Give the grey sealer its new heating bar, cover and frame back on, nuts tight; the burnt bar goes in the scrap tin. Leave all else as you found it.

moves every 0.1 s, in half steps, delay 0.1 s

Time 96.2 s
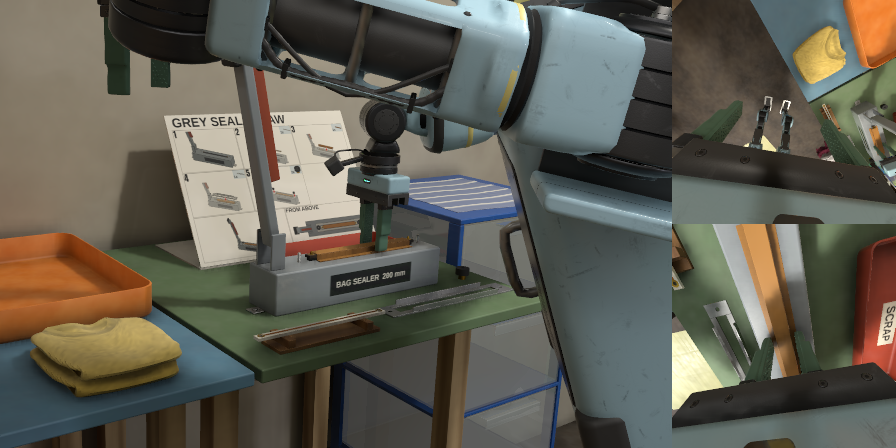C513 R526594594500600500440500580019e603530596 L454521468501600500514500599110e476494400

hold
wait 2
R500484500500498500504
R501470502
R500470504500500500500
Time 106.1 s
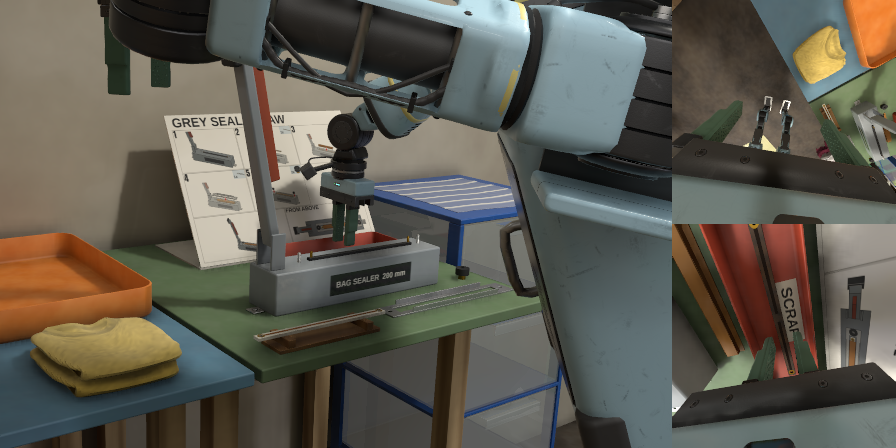C513 R516601641500600500440500580026e573509602 L454521468501600500514500599110e476494400

R501422475
R502428452500500500503
R500454426e556550492
R499482406e540538491
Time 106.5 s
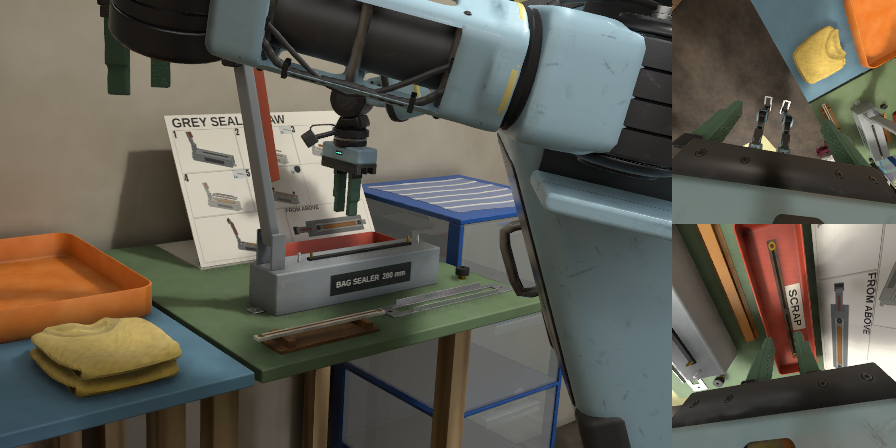C513 R515586633499600501440499580029e586519601 L454521468501600500514500599110e476494400

R501496396e531532491
R500500394e523522493
R502502394
R500502394
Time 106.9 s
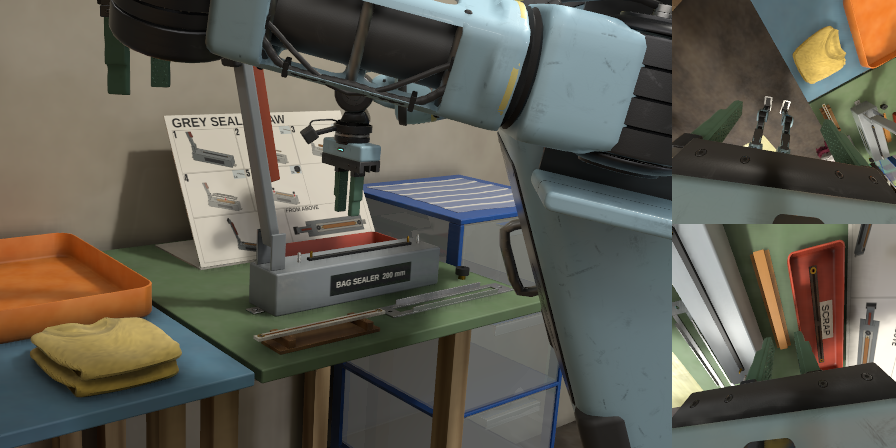C513 R515585611500600501440499580029e592524600 L454521468501600500514500599110e476495400

R497500394497500499500
R499502393
R500502394
R500502394
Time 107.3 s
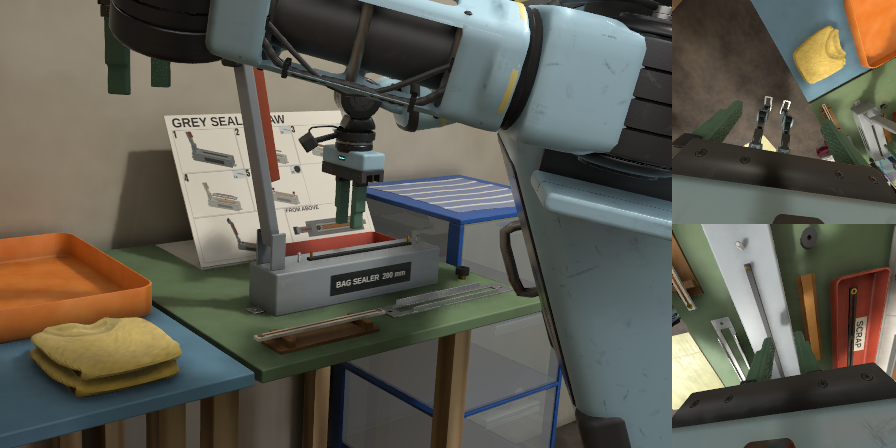C513 R515584588500600501440499580029e591523600 L454521468501600500514500599110e476494400

R499502393497500499500
R499502393
R499500393
R500502394e404412502
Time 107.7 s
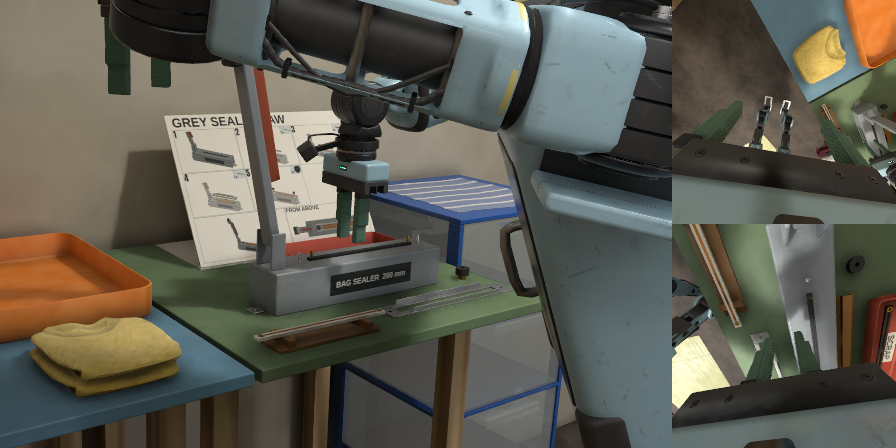C513 R515585566499600501440498580029e578511602 L454521468501600500514500599110e476494400

R500508394496500497500e386418493
R503518400e378436481
R502544425e391470475 Le502496499
R500566451497500499500e407496476
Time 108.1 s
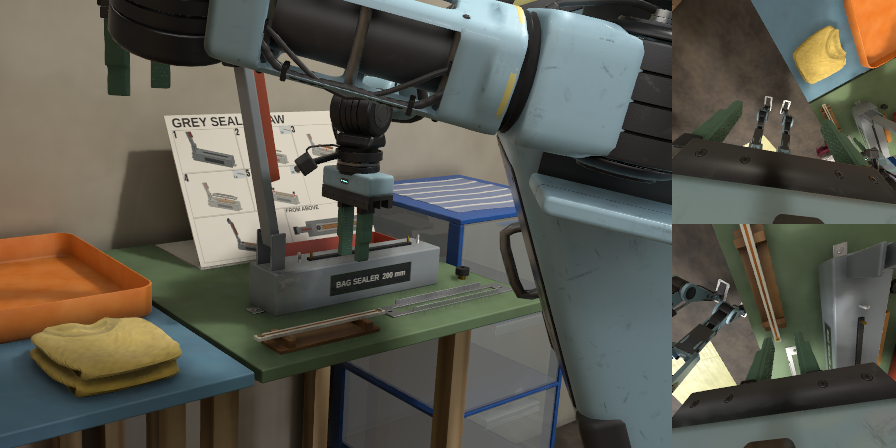C513 R515587544499600501440499580029e554497598 L454520468501600500514500599110e476494400

R502566477e441518485
R501546493
R499524498
hold
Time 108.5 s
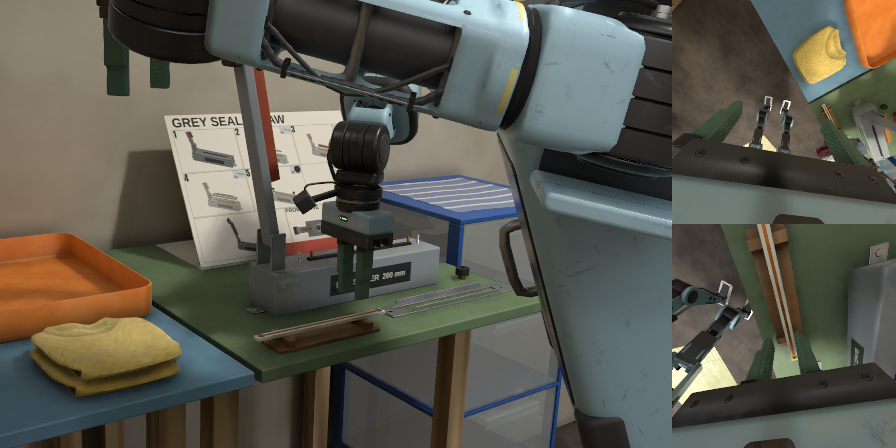C513 R515599540500600501440499580029e545500596 L454521468501600500514500599110e476494400

hold
hold
R487504497
R476510492
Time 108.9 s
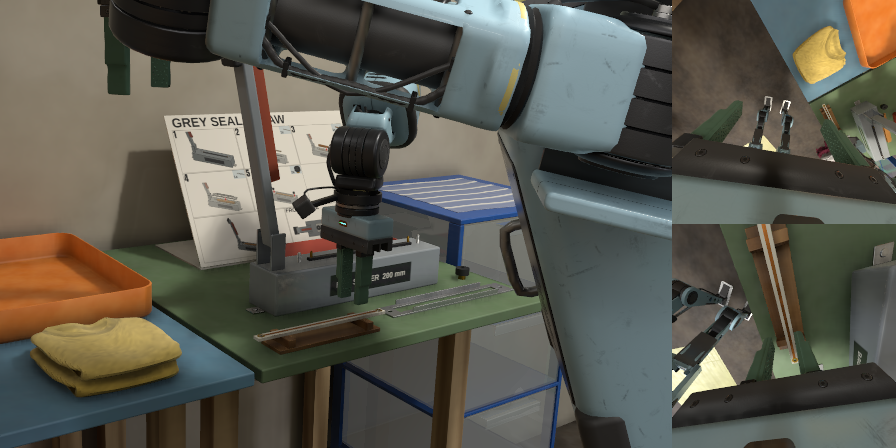C513 R514600540500600500440499580029e543500595 L454521468501600500514500599110e476494400

R474516489
R478518491
R488522495
R496524497e480502492
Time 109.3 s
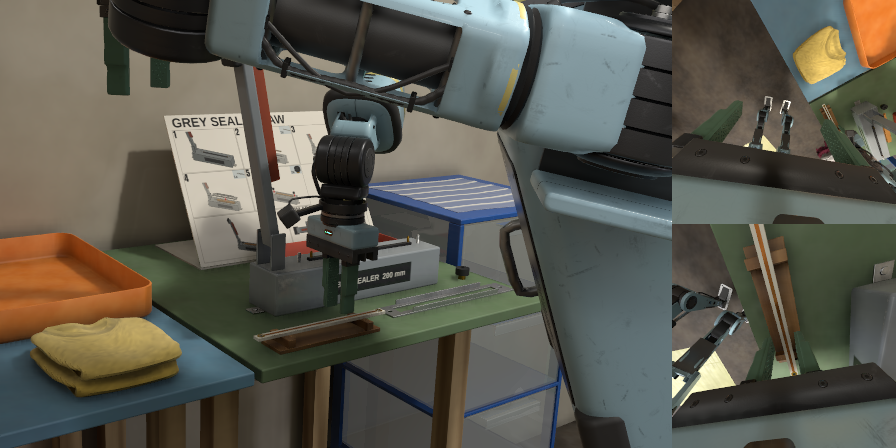C513 R510604538500600501440500580029e536501592 L454521468501600500514500599110e476494400

R500522500e482500491
R498520501e481498489
R500512500e487498493
hold
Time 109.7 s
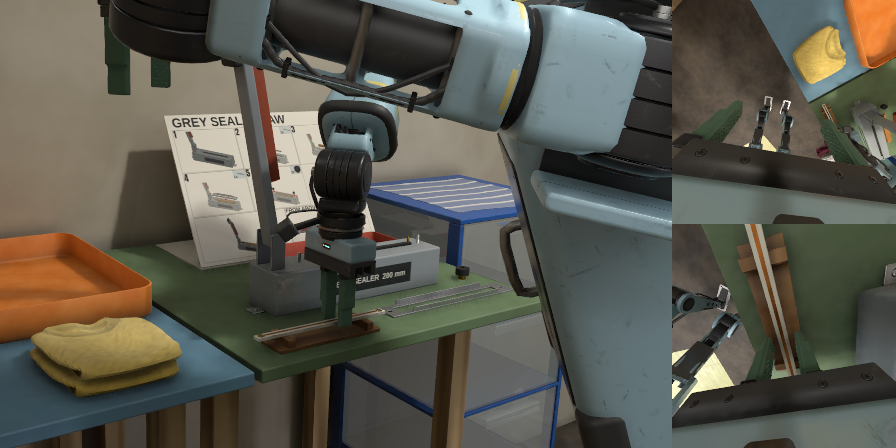C513 R509608538500600500440499580029e533501590 L454521468501600500514500599110e476494400

hold
R500500500500500500479
hold
hold
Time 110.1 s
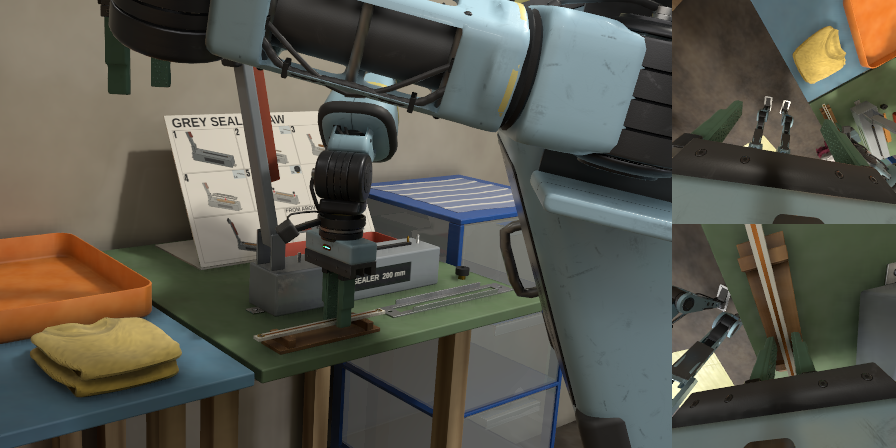C513 R510608538500600500440500580014e532501590 L454521468501600500514500599110e476494400

hold
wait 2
R500484500500500500504
R500466500
R500450500
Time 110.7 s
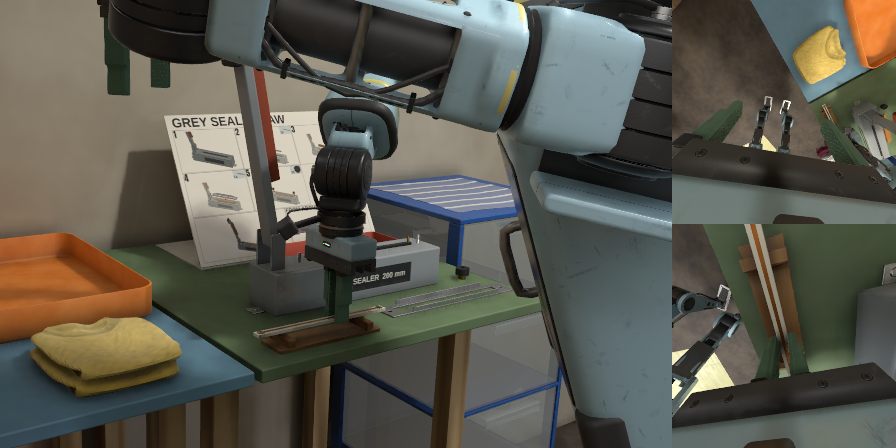C513 R509604538500600500440500580013e534499591 L454521468501600500514500599110e476494400

R502440504
R506428517
R513424534
R525448559
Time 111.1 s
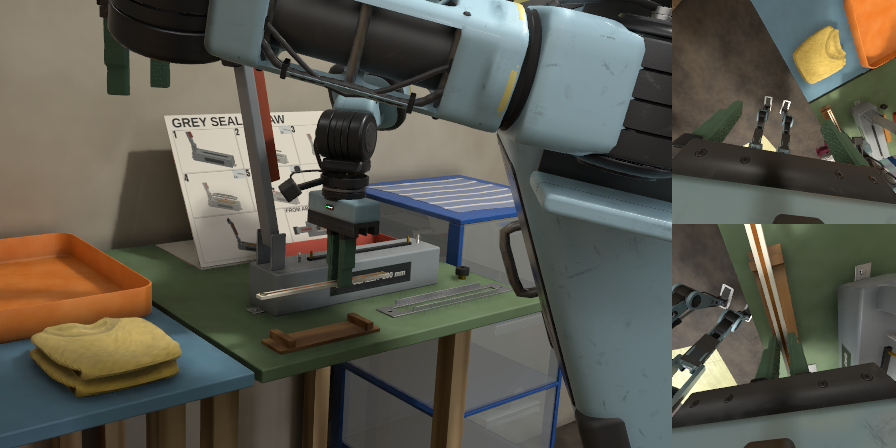C513 R511589542500600500440500580013e547491595 L454521468501600500514500599110e476494400

R534478579e636550543
R533496578e635578532
R530502568503500501500
R525504562
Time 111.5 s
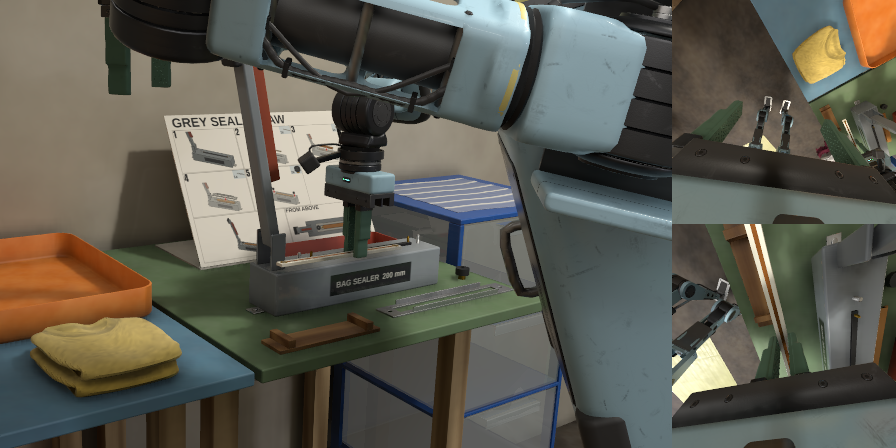C513 R518586557500600499440500580013e576507602 L454520468501600500514500599110e476494400

R526504565e607638481
R532504576e600618467
R540506587503500501500e594584459
R541504594e580560459
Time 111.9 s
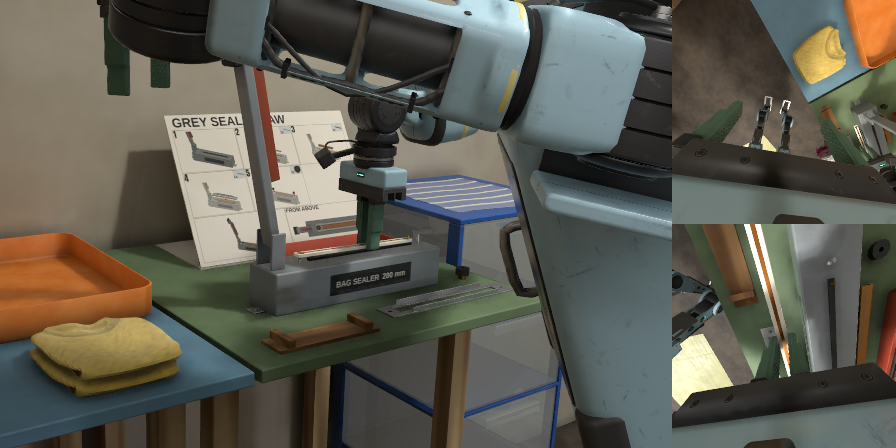C513 R524587572499600499440500580013e598533596 L454521468501600500514500599110e476494400

R543504593
R539504590
R534504575
R525502553
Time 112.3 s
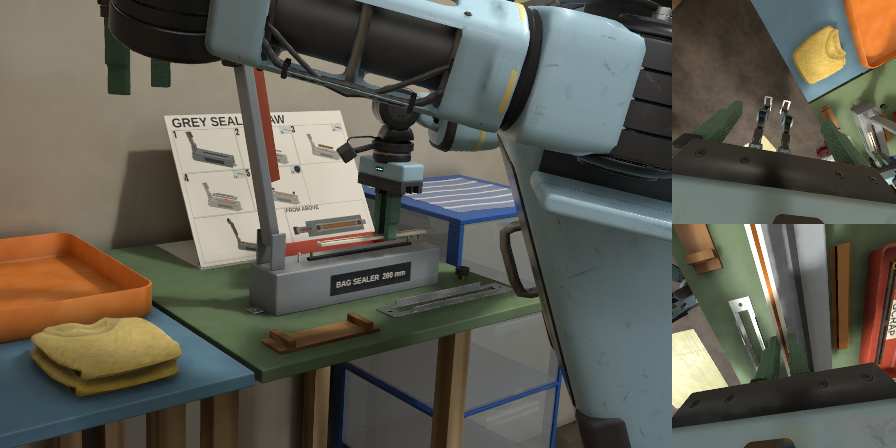C513 R532588590499600499440500580013e609540590 L454520468501600500514500599110e476494400

R515500533
hold
R502502504
hold
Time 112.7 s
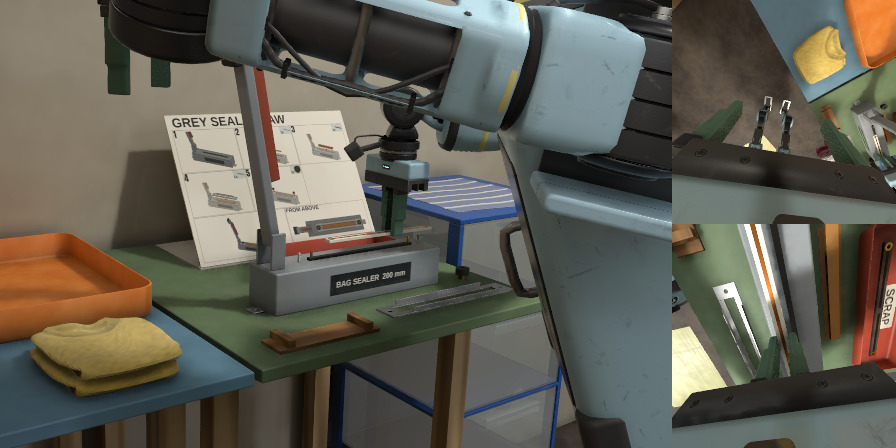C513 R534588594500600500440500580013e611540589 L454521468501600500514500599110e476494400

hold
R484502499
R468504498
R463506498
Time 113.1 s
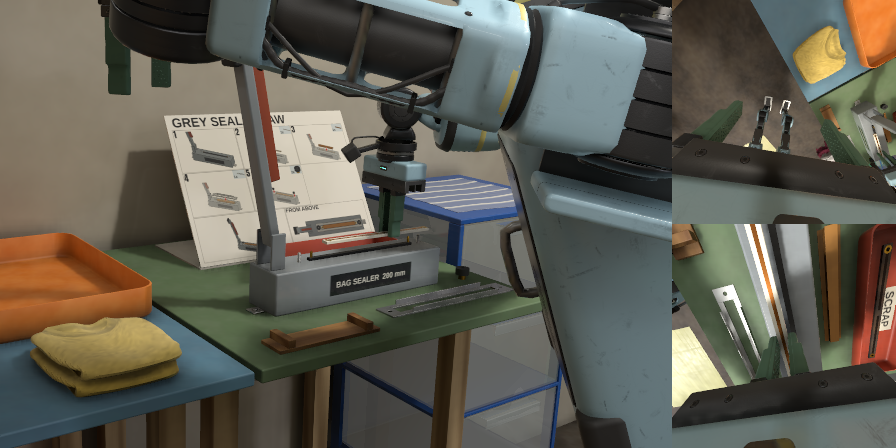C513 R531588594500600500440500580013e607539591 L454521468501600500514500599110e476494400

R469508500
R482510500
R495510498
R499512498
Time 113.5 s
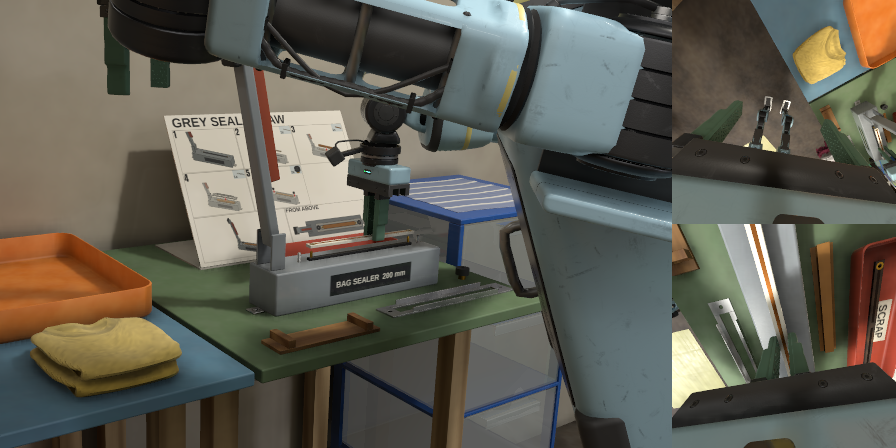C513 R526591594500600500440500580013e603537593 L454521468501600500514500599110e476494400

R500512500
R500514500
R500516500
hold
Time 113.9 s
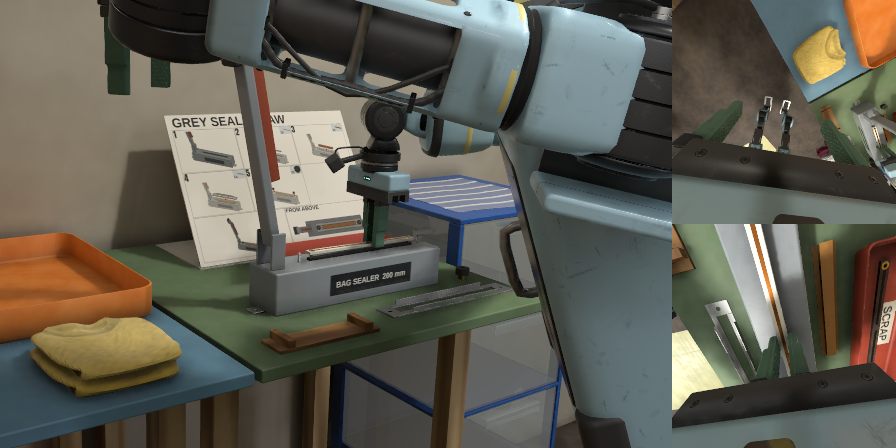C513 R526594594500600500440500580013e603537593 L454521468501600500514500599110e476494400

R500502500
hold
hold
R500500500498500501513
hold
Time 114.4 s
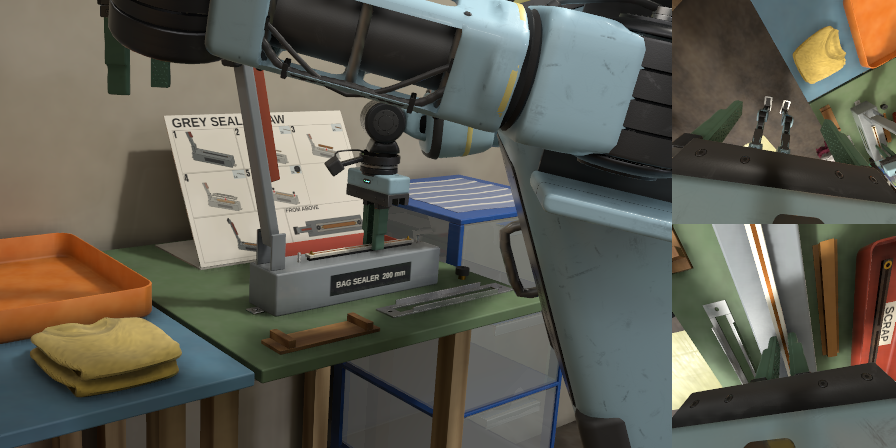C513 R526594594500600500440500580015e603537593 L454521468501600500514500599110e476494400

hold
hold
R500492500
R500478500
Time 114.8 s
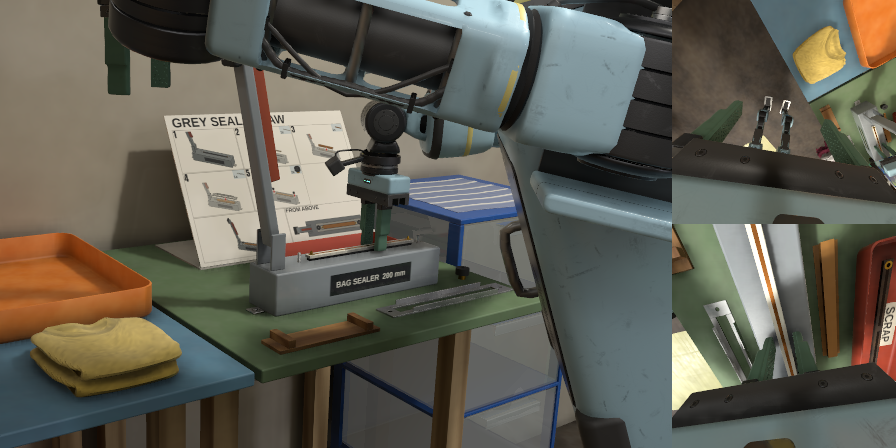C513 R526593594499600499440500580026e604537593 L454521468501600500514500599110e476494400

R498466510
R497460529
R491464552502500499508
R484480575
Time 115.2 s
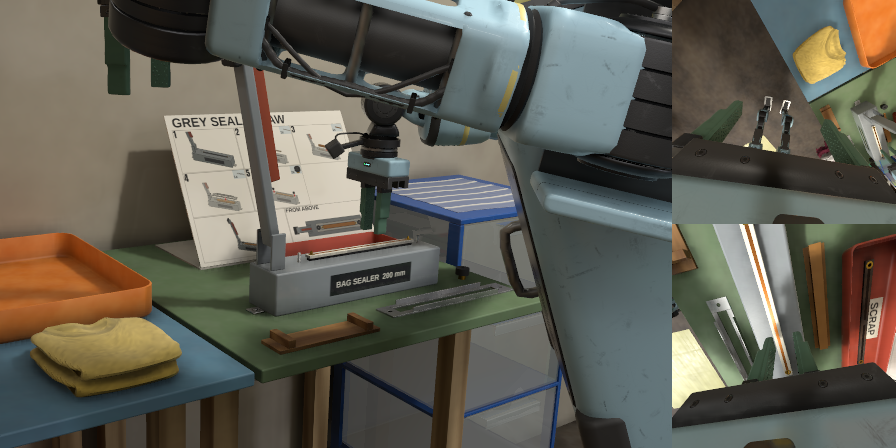C513 R525586600500600500440500580026e602536594 L454521468501600500514500599110e476494400

R485504584
R486530579e474474515
R489552557
R495568530
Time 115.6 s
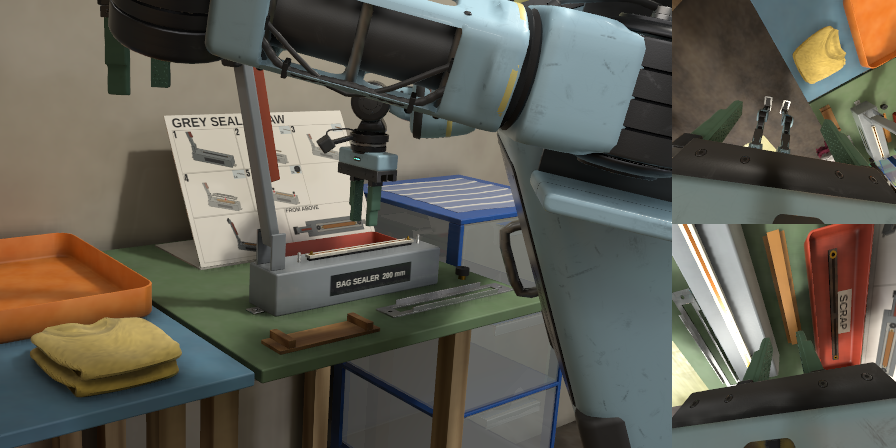C513 R522591616500600499440501580034e597531597 L454520468501600500514500599110e476494400

R498566510
R499548503
R500528500
hold
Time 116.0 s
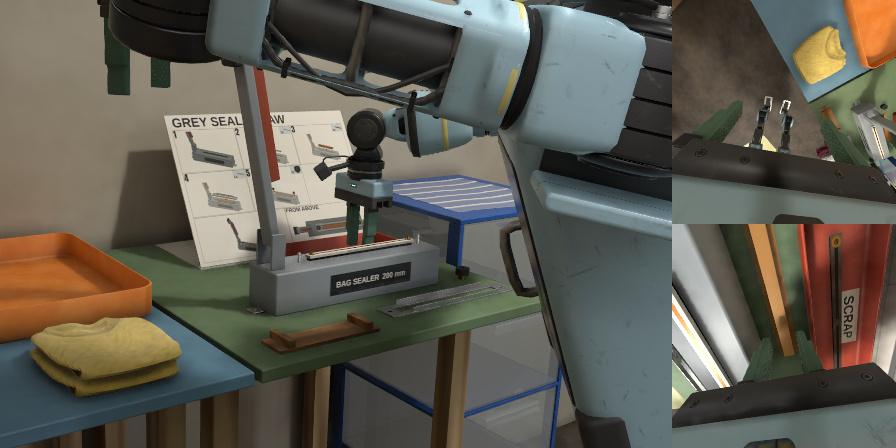C513 R522602617500600500440500580034e595530598 L454521468501600500514500599110e476494400

hold
hold
hold
R491514491
R481526485
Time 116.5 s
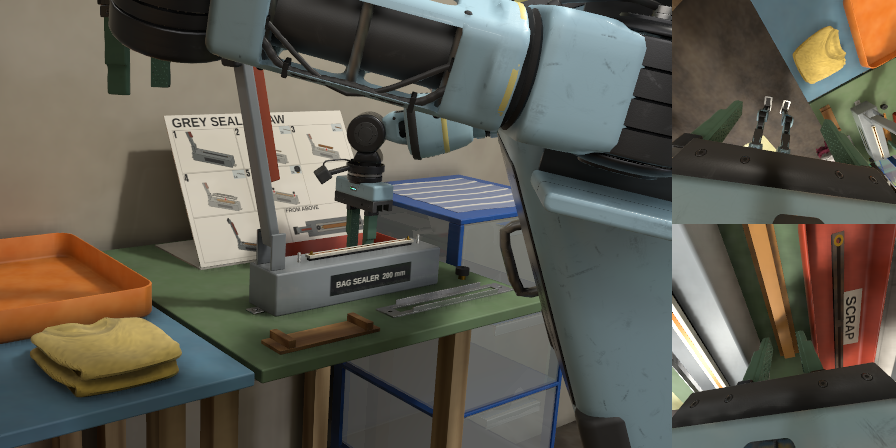C513 R522602617500600500440500580034e594530598 L454521468501600500514500599110e476494400

R478530484
R481532485
R489530492
R496522497
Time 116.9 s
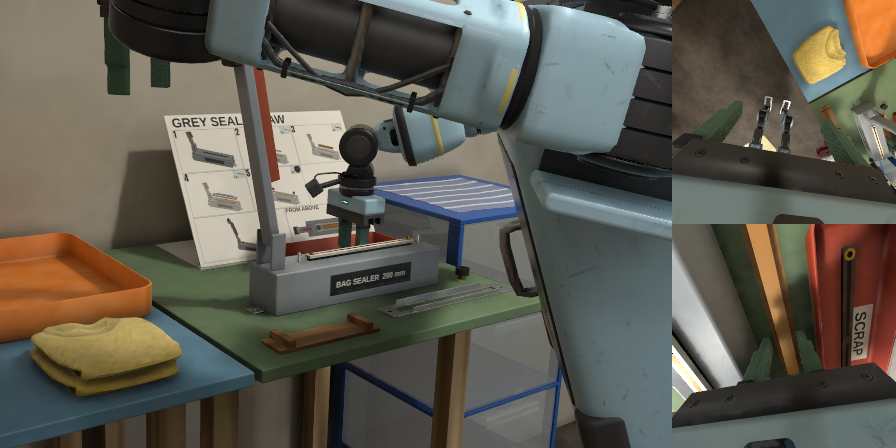C513 R518609614500600500440500580034e588526600 L454521468501600500514500599110e476494400

R499514498e490494503
hold
hold
R501500502500500500478
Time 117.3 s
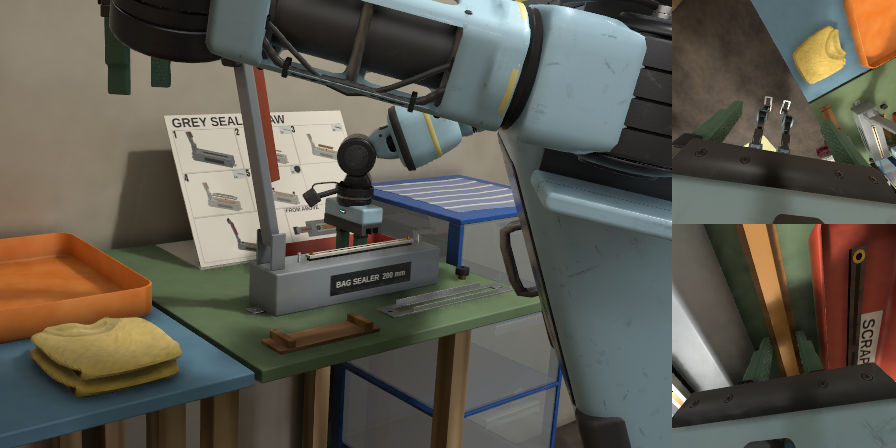C513 R518612613500600500440500580034e587525601 L454521468501600500514500599110e476494400

hold
hold
hold
hold
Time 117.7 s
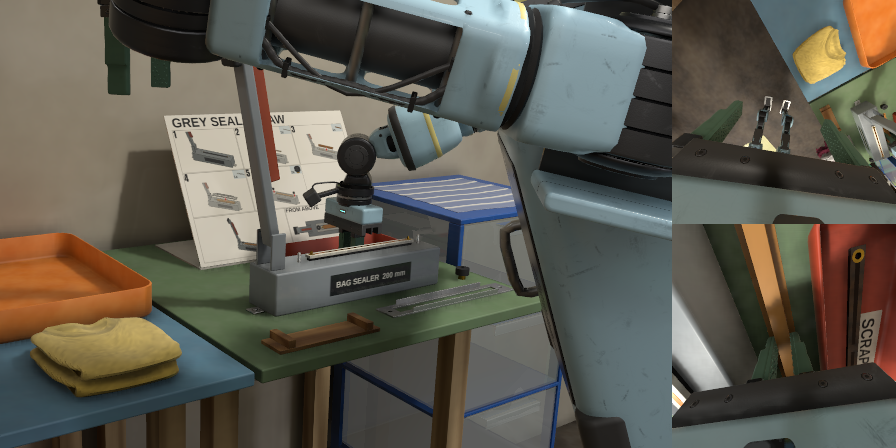C513 R518612614500600500440500580019e587525601 L454521468501600500514500599110e476494400

R500500500500500500493
R500500500500500500504
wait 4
R499484498
R499466498
R502450499
R502438499
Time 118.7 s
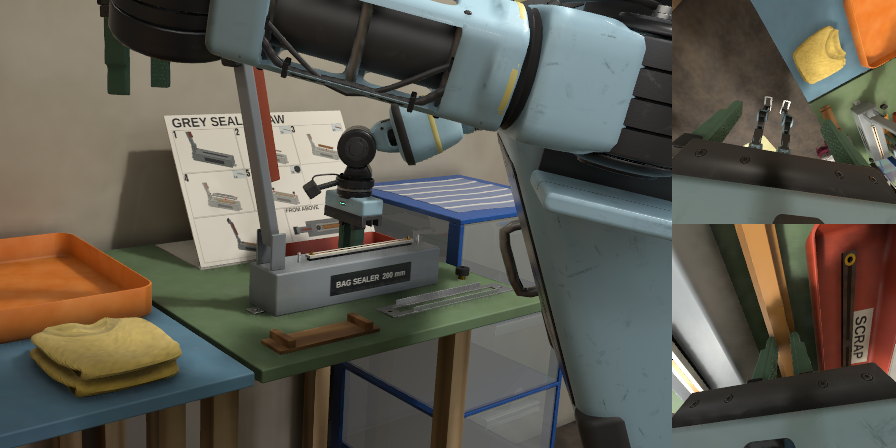C513 R518605614500600500440500580019e590526600 L454521468501600500514500599110e476494400

R503420496
R507412492
R525432474
R541458457
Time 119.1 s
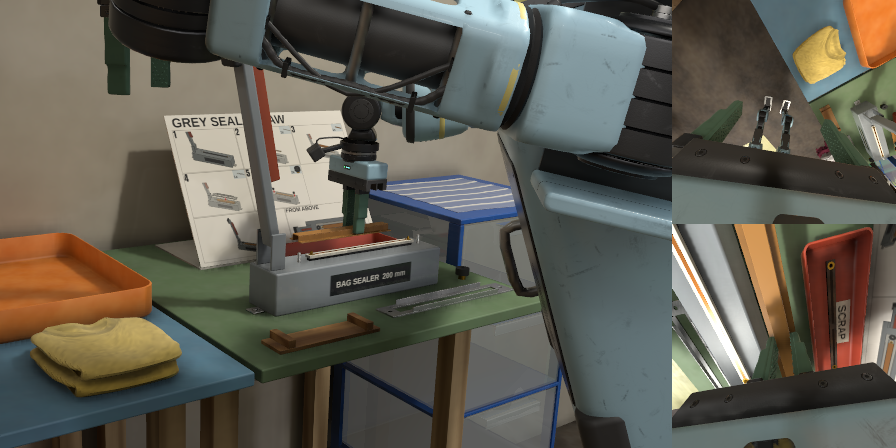C513 R520588611499600500440500580019e596531597 L454521468501600500514500599110e476494400

R541484457
R529500469
R514504484
hold
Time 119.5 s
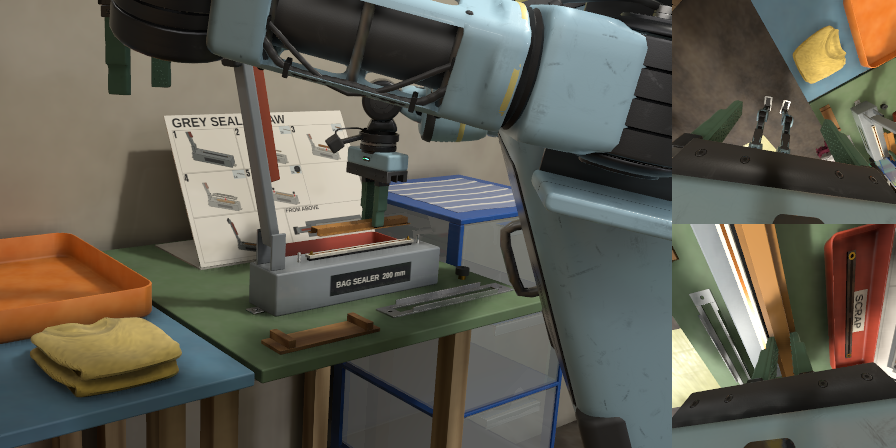C513 R527586604500600500440500580019e603536594 L454521468501600500514500599110e476494400

hold
hold
R499502485
R498504470
R500506464
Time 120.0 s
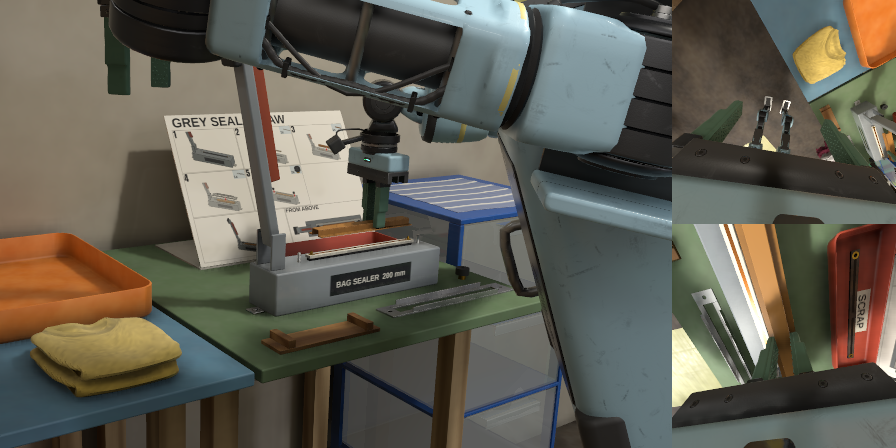C513 R527587602500600500440500580019e603537594 L454521468501600500514500599110e476494400

R501506462e504496500
R500508469
R500508478
R499508489
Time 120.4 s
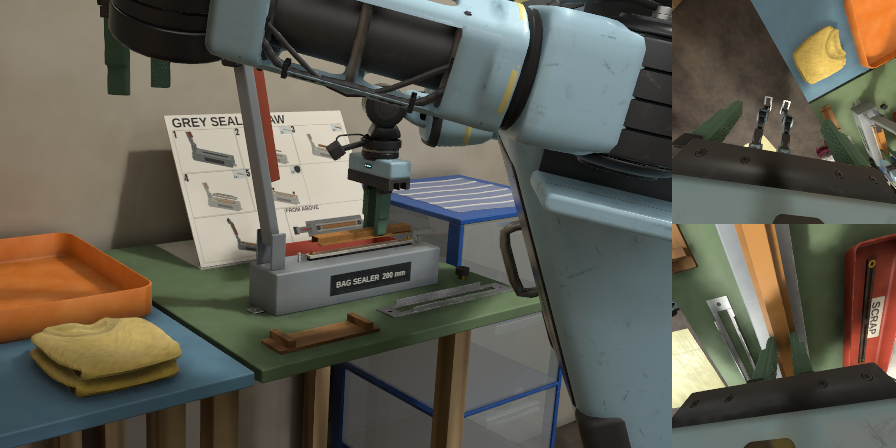C513 R527588595500600500440500580019e604536593 L454521468501600500514500599110e476494400

R500510496
R500510500
R500510500
R500512500
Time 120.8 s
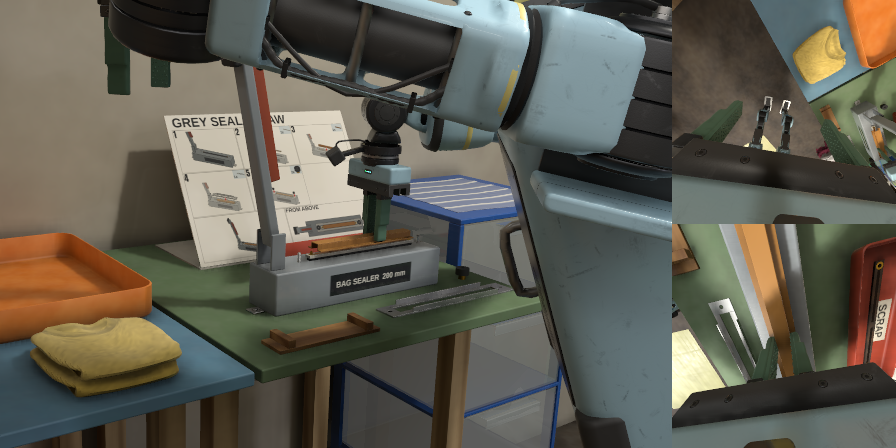C513 R527590594500600500440500580019e604537593 L454521468501600500514500599110e476494400

R500514500
R500516500
R500514500
R500508500
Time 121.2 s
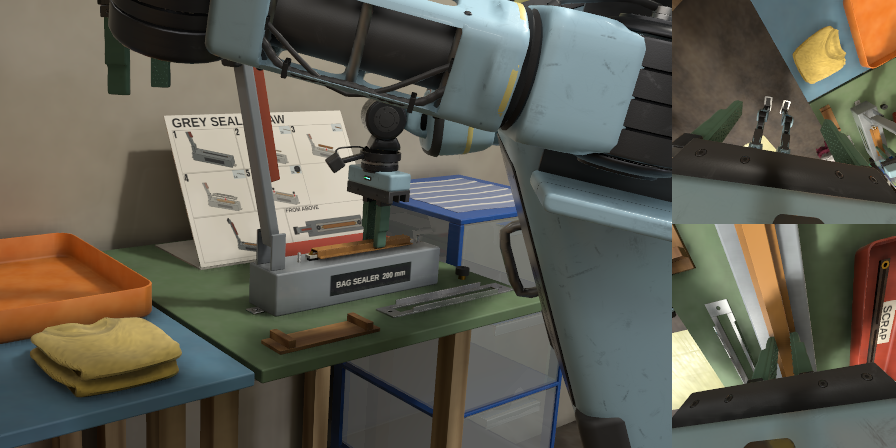C513 R527594594500600500440500580019e604537593 L454521468501600500514500599110e476494400

hold
hold
R500502500500500500513
hold
hold
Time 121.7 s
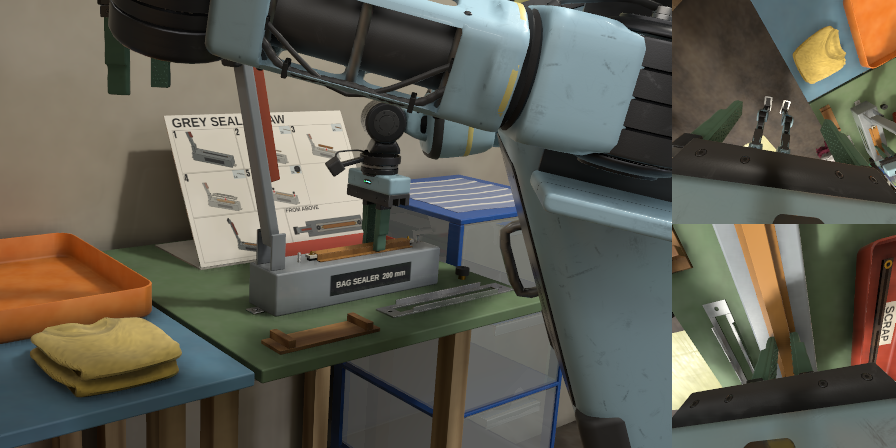C513 R527594594500600500440500580030e604537593 L454521468501600500514500599110e476494400

hold
R500490500
R500474500
R516462496500500500527
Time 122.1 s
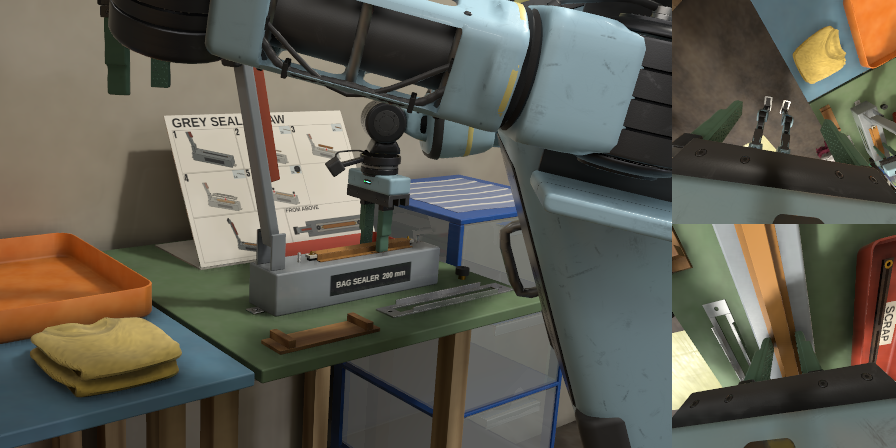C513 R527593594500600500440500580032e604537593 L454521468501600500514500599110e476494400

R544456493
R571464491
R591484489e581514448
R601498487e594498438
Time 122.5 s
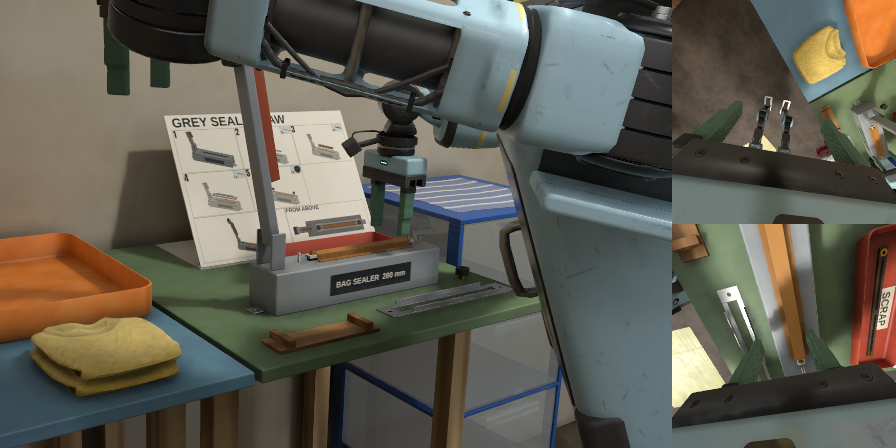C513 R538585592499600500440500580059e617541585 L454521468501600500514500599110e476494400

R605502485e591500427
R601510487
R595526488502500499500
R572550492
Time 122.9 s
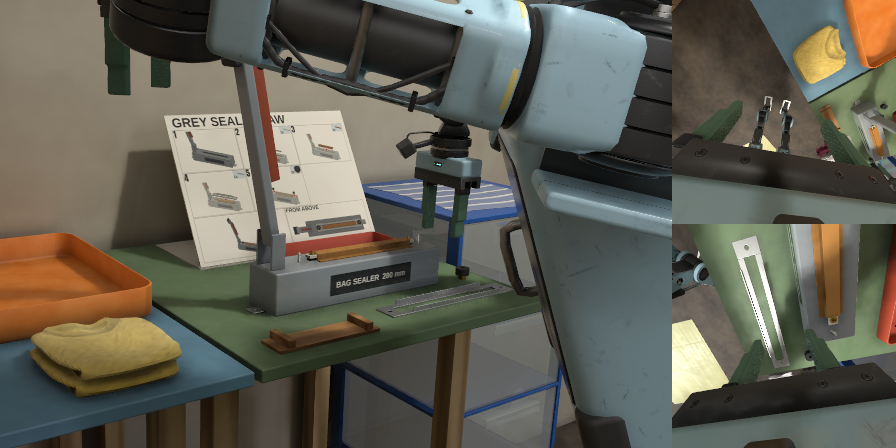C513 R560586590499600500440500580059e636542567 L454521468501600500514500599110e476494400

R537574497
R512576501e501528475
R503560501e495530482
R500534500
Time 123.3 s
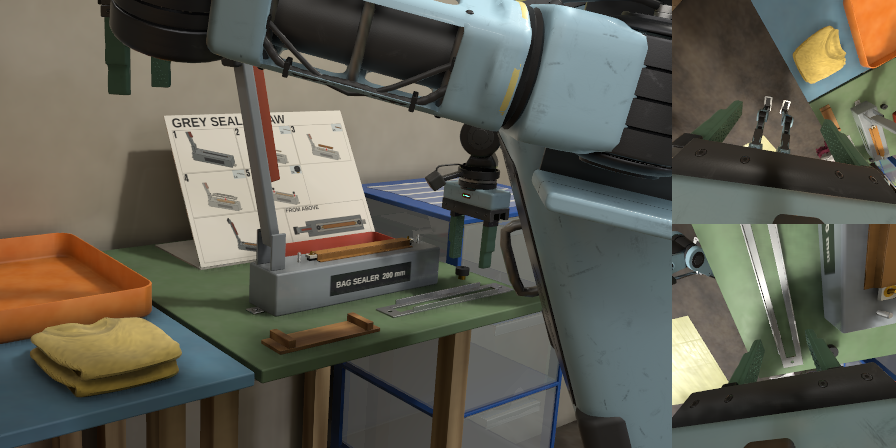C513 R568601589500600500440500580059e639547560 L454521468501600500514500599110e476495400

hold
hold
hold
hold
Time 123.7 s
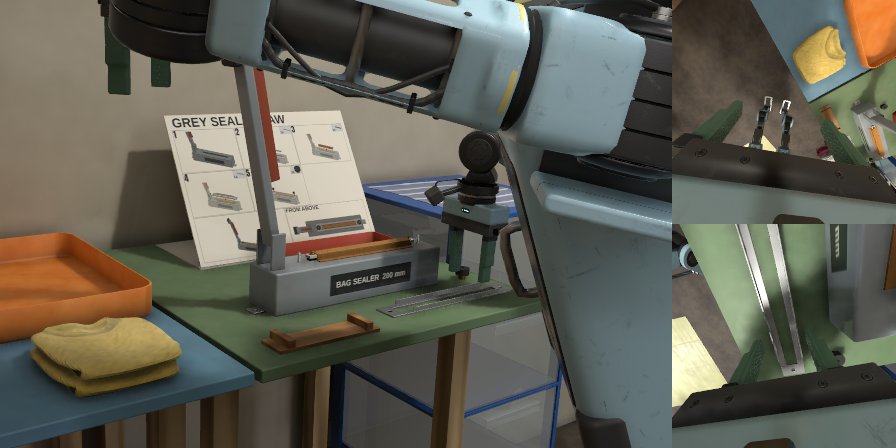C513 R568604589500600500440500580059e639547559 L454521468501600500514500599110e476494400

R487510491
R475520481
R471526479
R478528482
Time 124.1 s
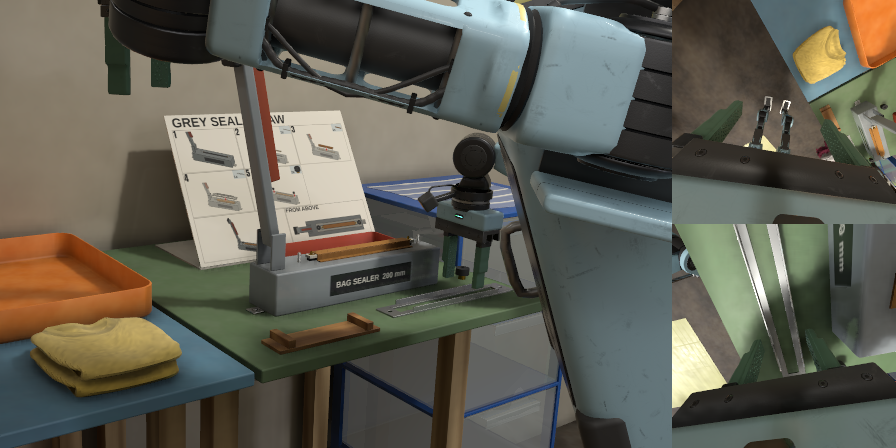C513 R564607586500600500440500580059e637549561 L454521468501600500514500599110e476494400

R486526489
R495522496
R499514498
hold
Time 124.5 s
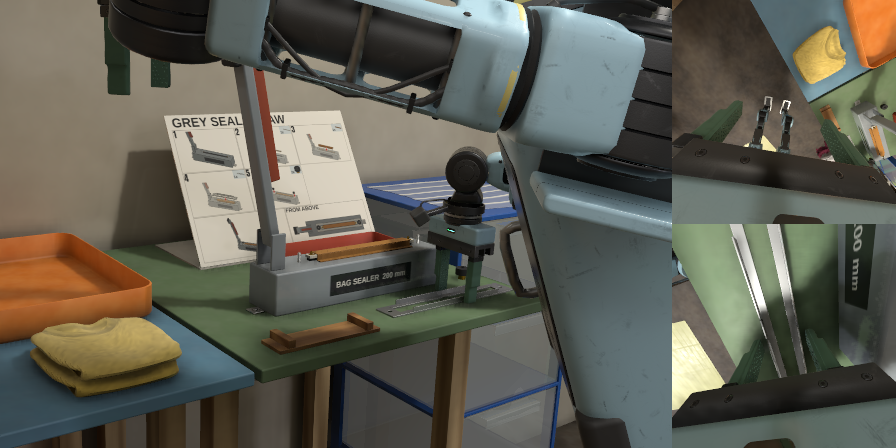C513 R562612584500600500440500580059e635551561 L454521468501600500514500599110e476494400

hold
R500500500500500500476
hold
hold
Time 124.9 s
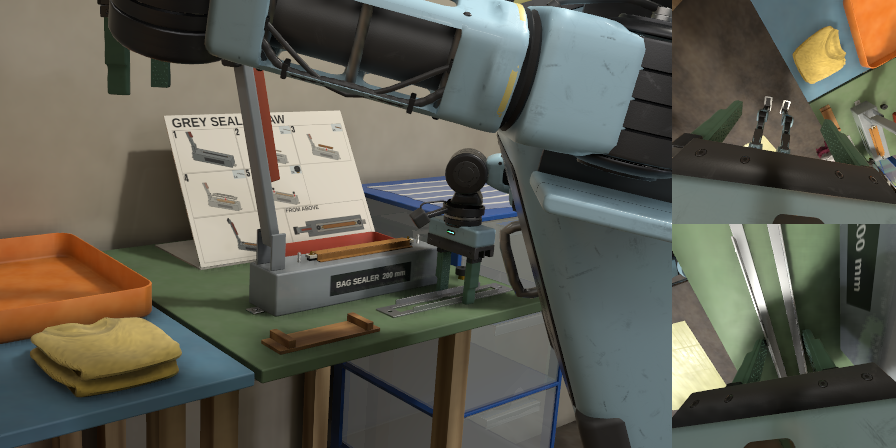C513 R562612584500600500440500580044e635551561 L454521468501600500514500599110e476494400

hold
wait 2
R500484500
R500466500
R500448500
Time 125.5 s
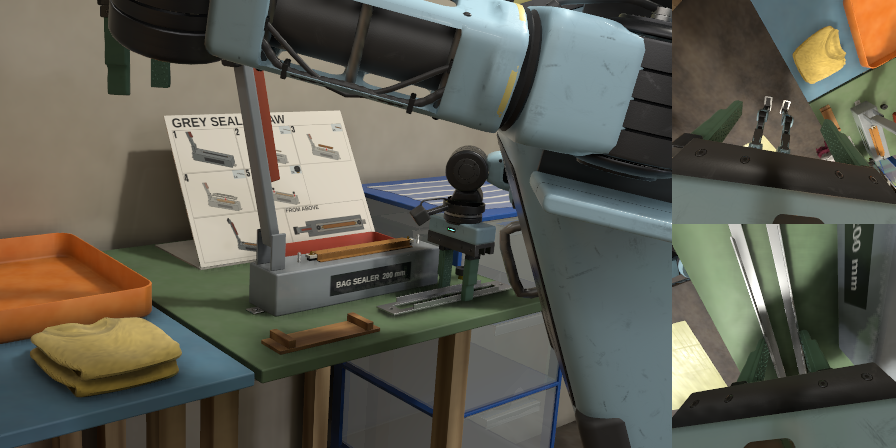C513 R562609584500600500440500580044e636550562 L454521468501600500514500599110e476494400

R500432500
R496416500
R486410503e486470539
R454432510e461466569
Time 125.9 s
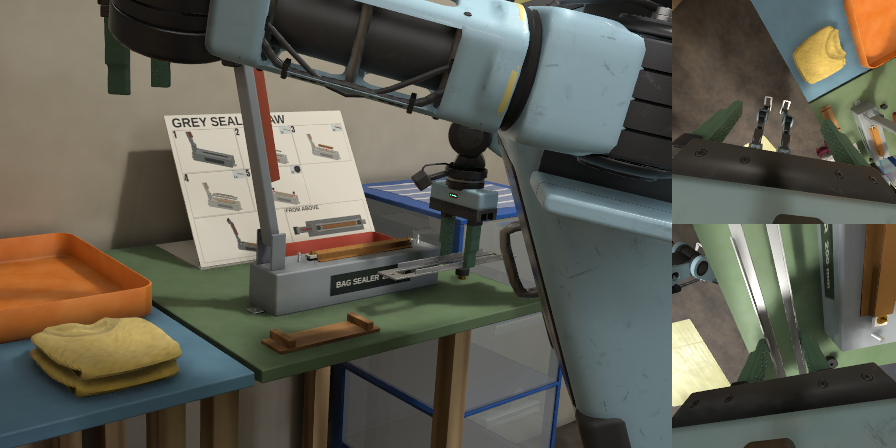C513 R560591585500600501440499580044e635545567 L454521468501600500514500599110e476494400

R424462518497500499500e434474587
R413486522
R415498523
R434502516
